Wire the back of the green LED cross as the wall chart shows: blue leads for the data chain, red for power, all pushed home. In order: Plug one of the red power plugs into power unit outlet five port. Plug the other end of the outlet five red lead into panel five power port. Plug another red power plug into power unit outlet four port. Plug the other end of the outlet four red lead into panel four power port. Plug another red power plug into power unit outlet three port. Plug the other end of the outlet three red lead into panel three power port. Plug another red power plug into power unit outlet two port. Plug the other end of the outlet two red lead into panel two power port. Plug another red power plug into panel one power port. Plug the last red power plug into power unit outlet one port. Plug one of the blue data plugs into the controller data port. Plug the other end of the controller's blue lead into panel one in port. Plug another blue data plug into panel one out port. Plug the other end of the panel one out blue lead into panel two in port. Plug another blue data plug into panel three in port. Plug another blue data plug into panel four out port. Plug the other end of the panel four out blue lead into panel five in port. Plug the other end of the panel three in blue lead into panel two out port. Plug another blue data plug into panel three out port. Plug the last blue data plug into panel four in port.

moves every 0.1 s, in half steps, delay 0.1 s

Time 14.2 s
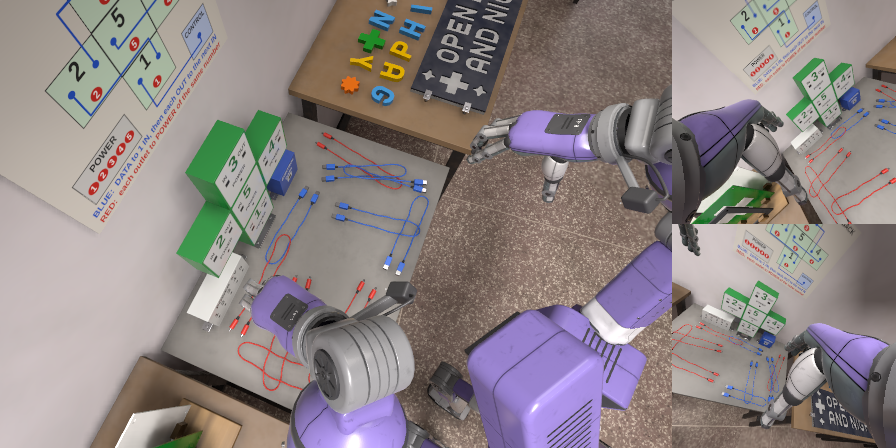C569 R561630320500600500418500557096t515488623i521606624m504606625r487607622e630636299 L483640272500600500582500443096t515512623i521394624m504394625r487393622e501647208

hold
R500496500 L500496500
R502486500e500488500 L502486500e504486499
R502474498e502476500 L504472499e506474499
R504462497e504464499 L504460497e506464501
R502452500e499456496 L502450498e513458504
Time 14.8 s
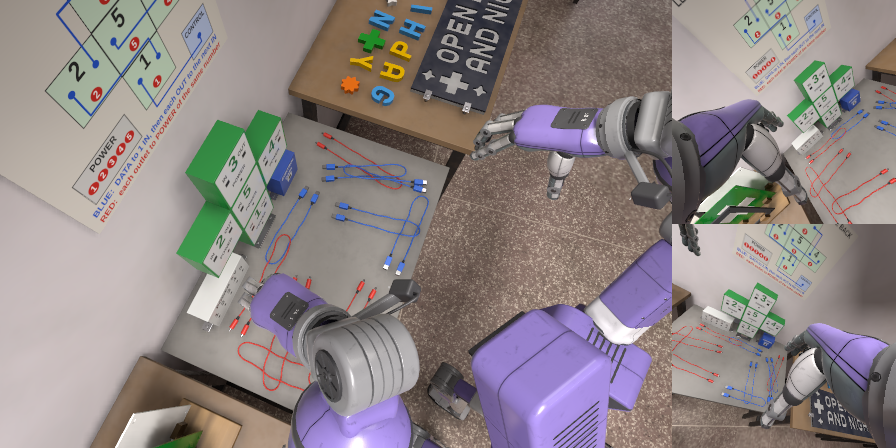C569 R561626319500600500418500557096t515488623i521606624m504606625r487607622e630634299 L484636272500600500582500443096t515512623i521394624m504394625r487393622e502644208

R502442500e492450491 L500442500500500502500e520450508
R500448500500500502500e494454493 L500448500e515454505
R500454498e499458496 L500456500e511458502
R500458500e499458496 L500458500e509460502
R500458500e499458496 L500458500e509462504
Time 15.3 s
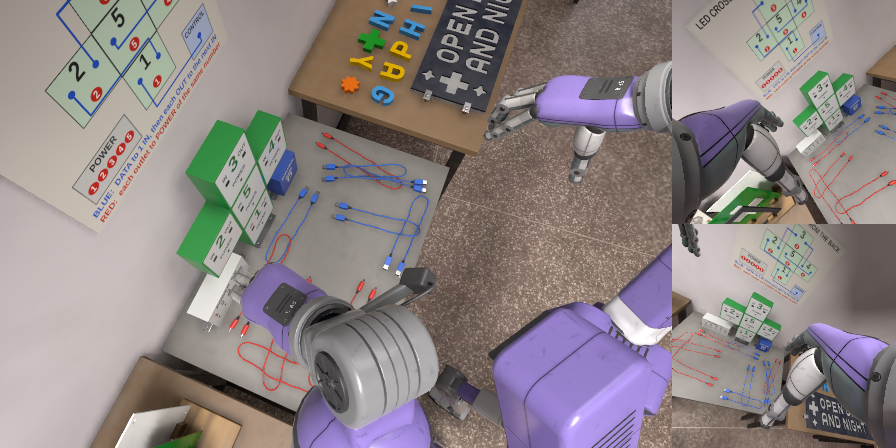C569 R561613319499600500418499557096t515488623i521606624m504606625r487607622e629622297 L484623272499600500582501443096t515512623i521394624m504394625r487393622e506632209

R500456500e499456496 L500454500e511458504
R502456500e499456496 L500456500e509458502
R500458500e500458498 L500458500e509460502
R500456500e499456496 L500454500e511458504
R500458500e501456496 L500456500e509460504
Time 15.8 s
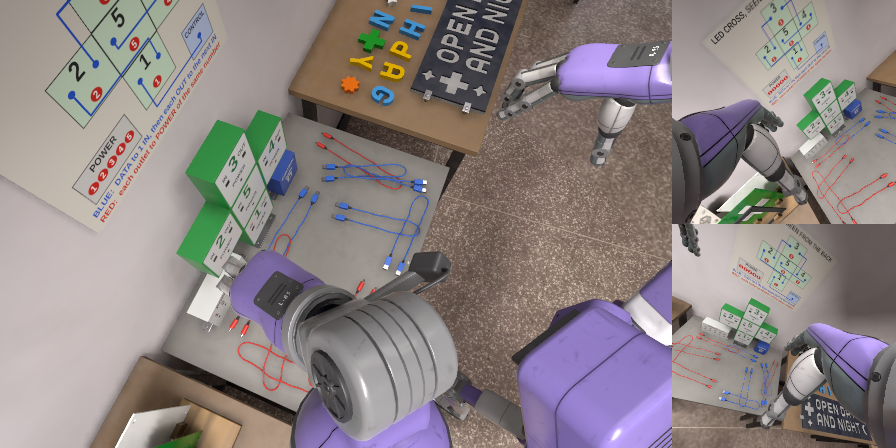C569 R561601319499600500418499557096t515488623i521606624m504606625r487607622e629610296 L484611272499600500582501443096t515512623i521394624m504394625r487393622e509621210

R500456500e501454496 L500456502e509458502
R500458500e502454498 L500458502e507460503
R498464502e504458501 L496466501e500466502
R496472503e511460504 L496474501e491470498
R495488503500500498500e507474505 L495488503500500498500e491484498
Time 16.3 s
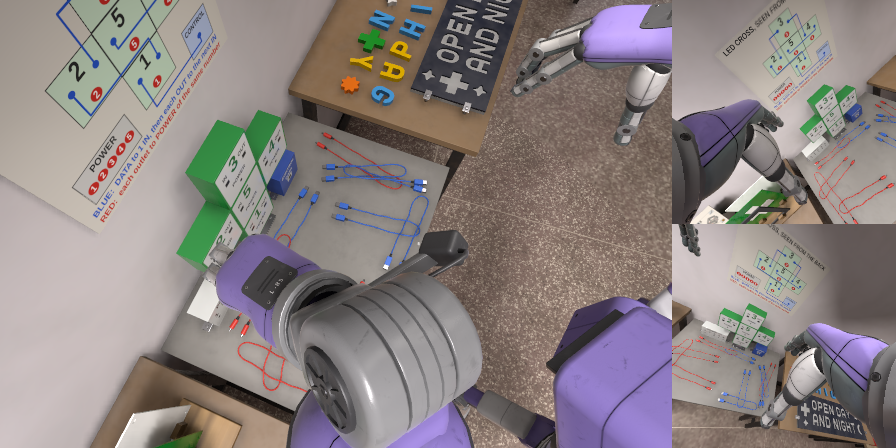C569 R561590319499600500418499557096t515488623i521606624m504606625r487607622e629599295 L484600272499600500582501443096t515512623i521394624m504394625r487393622e511611211

R495500503 L496500503
hold
hold
hold
hold
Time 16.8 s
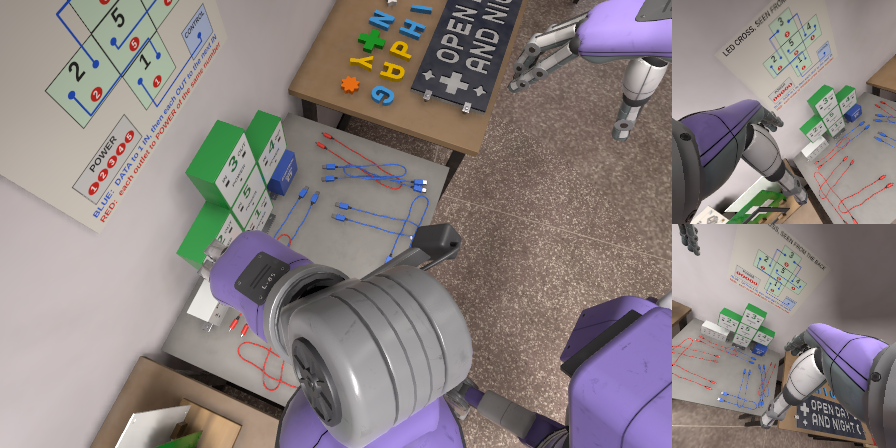C569 R560590320500600500418500557096t515488623i521606624m504606625r487607622e630596296 L483600272500600500582500443096t515512623i521394624m504394625r487393622e509609211

R500498500 L500500500
L499504504500502500500
L498512513500504498500
L498524521501508496500
L498536529501512494500
